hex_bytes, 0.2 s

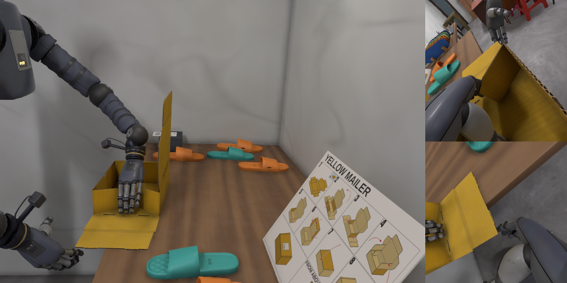R -364 508 814, 1 31 95, 67 71 -23, 96, tips 15 -12 122, 21 106 124, 4 106 125, -12 107 122, -28 104 102. L -252 513 1040, 1 100 -3, 1 3 100, 96, tips 16 9 123, 21 -105 124, 4 -101 126, -12 -107 122, -28 -103 103. Base. Camera 529, 1 28 96, 100 -4 0

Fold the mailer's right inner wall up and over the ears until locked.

83D81E85083B7D07FB0008008008008008008008008008008008008008008008007FC87A8077FE8107B50107F28017FD8008008007FC7E28118008008007FD7F17F98008007A8
